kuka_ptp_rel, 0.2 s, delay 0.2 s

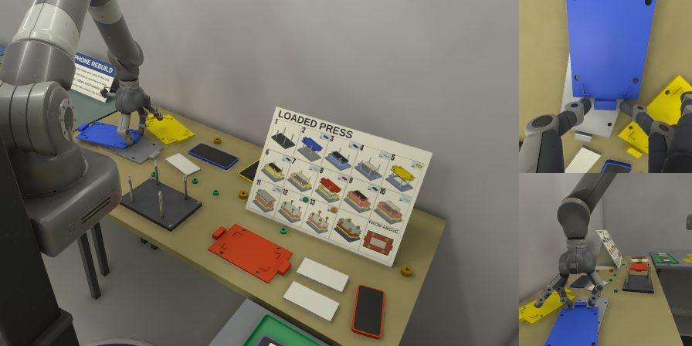R joints -29 59 -3 84 -7 43 3, 613 285 41, 0 1 -100, 99 17 0, 49, tips 0 -37 176, 30 123 159, 0 35 178, -30 123 159. Torso joints 856. Base. Camera -333 -577 794, 75 31 -58, 43 -90 7

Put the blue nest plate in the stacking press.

PTP_REL {A1 -0.17, A2 -0.62, A3 -0.05, A4 0.19, A5 -0.14, A6 0.51, A7 0.00}
GRIP(49.6)
